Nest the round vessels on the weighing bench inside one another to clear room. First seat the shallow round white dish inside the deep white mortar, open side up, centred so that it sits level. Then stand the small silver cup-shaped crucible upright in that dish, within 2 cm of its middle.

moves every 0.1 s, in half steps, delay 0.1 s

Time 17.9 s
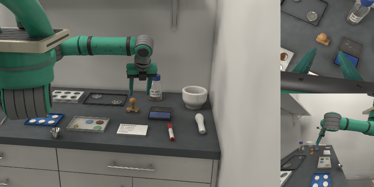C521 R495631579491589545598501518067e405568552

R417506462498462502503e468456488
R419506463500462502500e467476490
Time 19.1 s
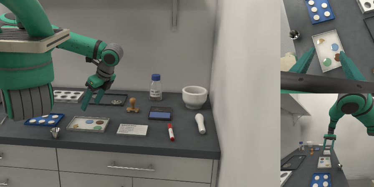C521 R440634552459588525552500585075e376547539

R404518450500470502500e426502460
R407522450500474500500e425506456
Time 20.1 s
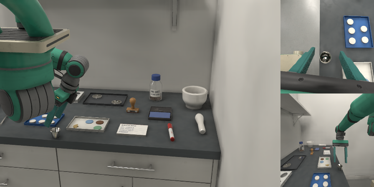C521 R406643533453587513527500596075e348548521

hold
R502512500500500500497
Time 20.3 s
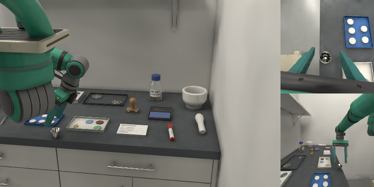C521 R406643533453587513527500596075e348548521

R502526498500500500492
R503540496
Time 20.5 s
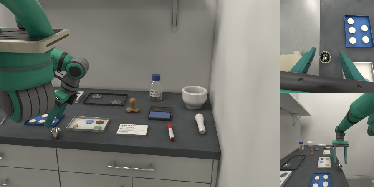C521 R406645533453587513527500596067e348549522

R501546496500500500496
R500542498
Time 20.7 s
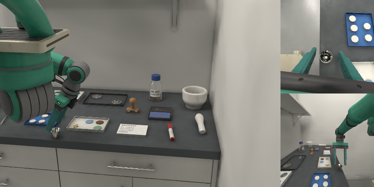C521 R406648533453587513527500596067e349552523

R502532498
R502522500
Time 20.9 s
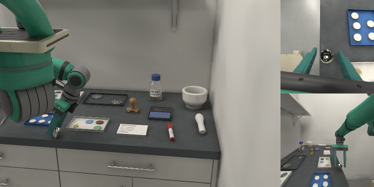C521 R406653533453587513527500596063e349556525

R500516500
hold
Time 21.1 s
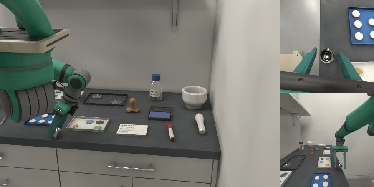C521 R407656533453587513527500596063e350559526

R500502498500500500467
Re500492498
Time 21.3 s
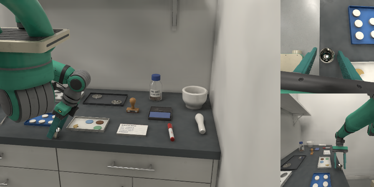C521 R407657533453587513527500596058e350559526

R498500498
hold
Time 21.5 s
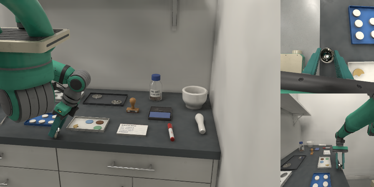C521 R407657533453587513527500596039e350559526

hold
hold
R500482500
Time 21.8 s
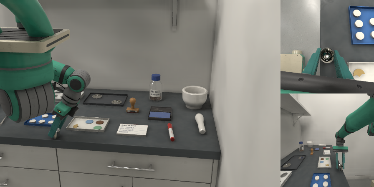C521 R406657532453587513527500596039e350559526

R502460500
R508434503e501446484
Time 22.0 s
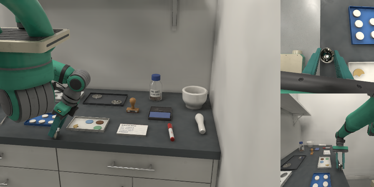C521 R406655532453587513527500596039e350558526

R519416510e510434488
R545422522500502500500e535446509
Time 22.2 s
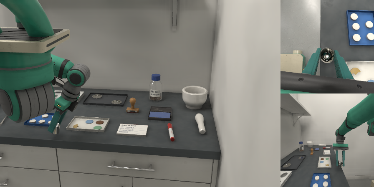C521 R407649533453587514527500596039e350553524

R570442537500506500500e561466534
R589466547500516500500e578486551
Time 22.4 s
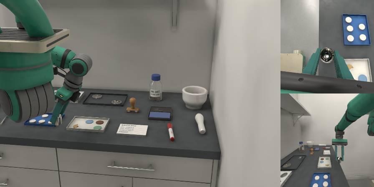C521 R411640535454588514528500596039e353546524

R594484550500524500500e582498554
R596492550500530500500e580504549
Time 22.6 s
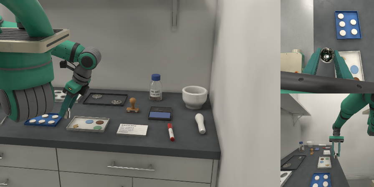C521 R421636540454587516533500594039e361544530

R598492551500534500500e576504542
R594492550500538498500e567504533
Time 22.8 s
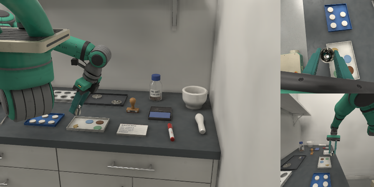C521 R431635545456587520543501590039e370545535

R589492547502538498500e558504527
R585492546502536498500e553504522
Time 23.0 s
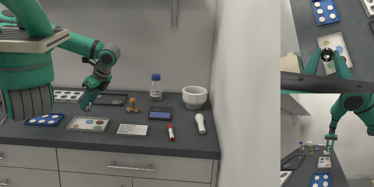C521 R441634551459587526555501584039e378545539

R581494544500536498500e547504519
R578494541500538498500e542504514
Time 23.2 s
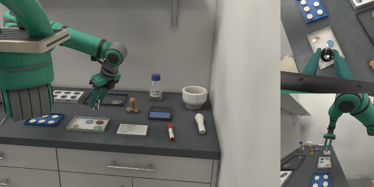C521 R451633556463587532566501575039e384546542

R576494540502538498500e538504513
R576494539502538498500e535504510
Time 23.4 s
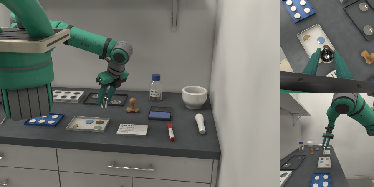C521 R459632561468588536575501566039e389546544

R575494534500538498500e533504510
R573494536500536498500e529504507
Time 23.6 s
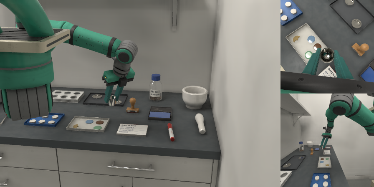C521 R468632565473587541584500554039e393546545

R572494538500536498500
R570494537500536498500
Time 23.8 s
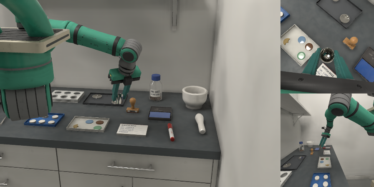C521 R476631569479588544591500542039e397547546

R572494538500538498500
R573492536502538498500
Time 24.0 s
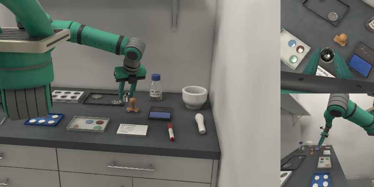C521 R484631573485588546596500530039e400548547

R571492532502536498500e524504504
R573492532502536498500e524504504
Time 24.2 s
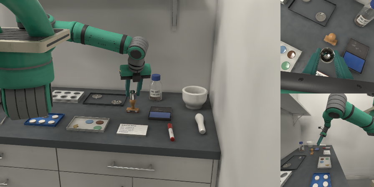C521 R491630577492588547599500516039e402549548

R577494533500538500500e527510507
R579494535500538500500e527514507
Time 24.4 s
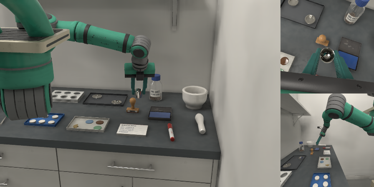C521 R499629581498587549600500503039e405549548

R581494535500538498500e529516507
R583494536500536498500e531518508
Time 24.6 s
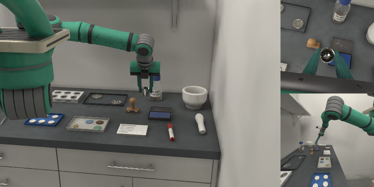C521 R507628585505588548599501489039e409551549

R584492538500536498500e535520507
R586492538500536498500e540520505
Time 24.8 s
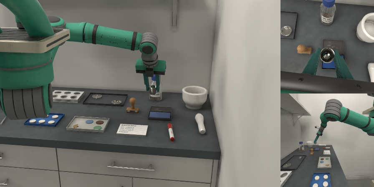C521 R516628589511588547597501475039e413553550

R588492541500536498500e546522504
R594490544500536498500e556524504
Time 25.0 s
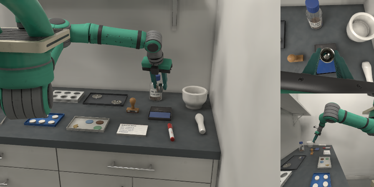C521 R526627593518588544593501462039e418555551

R598490544500534498500e565528502
R601492545503532496500e576528498
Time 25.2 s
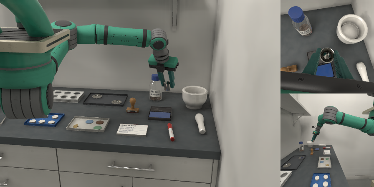C521 R536626598523588541586501450039e424557551

R600494545503526496500e585528493
R595498546502516498500e596526485
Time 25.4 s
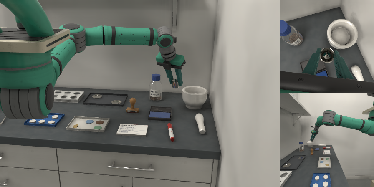C521 R547625603529588538580500440039e433560551

R592502543e606524479
R577510537500502498500e596524475
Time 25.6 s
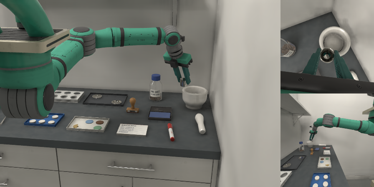C521 R557625608531588536575500434039e443563550

R560516529
R537520521
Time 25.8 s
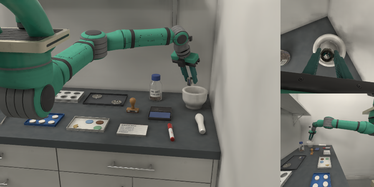C521 R566626612532588535574500433039e455566547

R521520510
R505512505
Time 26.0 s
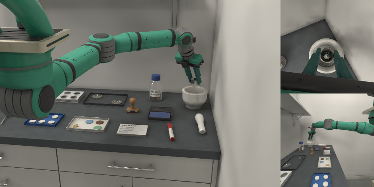C521 R570628614532588535574499433039e461568545

R502504502
hold
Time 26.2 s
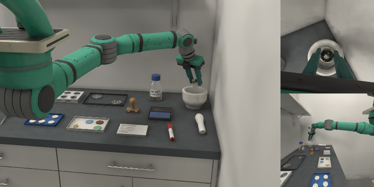C521 R571630615532588536575500433039e462569545

R500500500
R500502500
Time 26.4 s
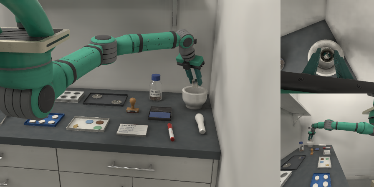C521 R571630615532588536575500433039e462570545

R500514500
R500526500
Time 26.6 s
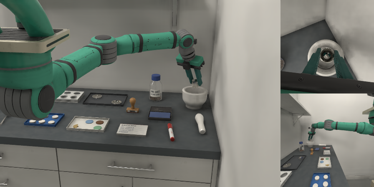C521 R571630615532588536575500433039e462570545

R500536500
R500540500
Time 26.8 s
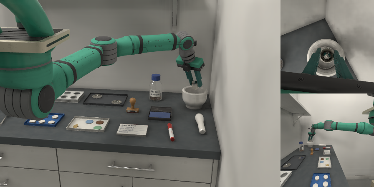C521 R571633615532588536575500433039e462571545

R500540500
R500536500
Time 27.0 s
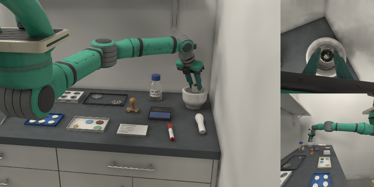C521 R571637615532588536575500434039e462574545

R500528500e500508500
R498524500
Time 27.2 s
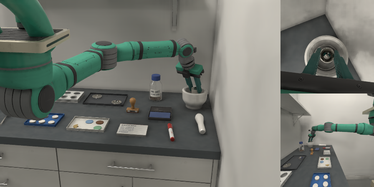C521 R571640615532588536575500434039e462576545

R500516500
R500512500
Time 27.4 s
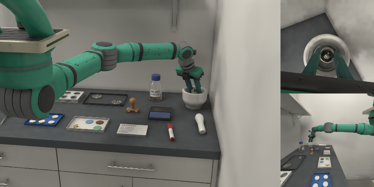C521 R571644615532587536575500434039e462577545

R500504500
hold
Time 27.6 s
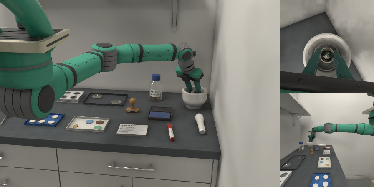C521 R571645615533587536575500434039e462577545

hold
R500502500500500500515
hold
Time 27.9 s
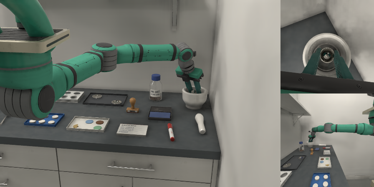C521 R571645615533587536575500433039e462577545

hold
hold
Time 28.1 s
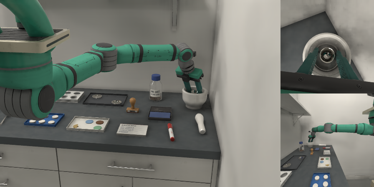C521 R571645615532588536575500433054e462578545

R500492500
R500478500
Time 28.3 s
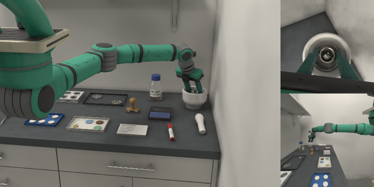C521 R571645615532588536575500433054e462578545

R500456500
R498434500
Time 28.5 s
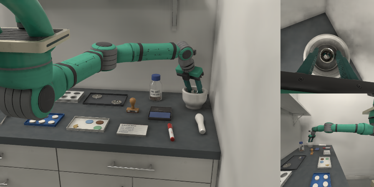C521 R571642615532587536575500434054e462577545

R493420493e490452500
R485414483
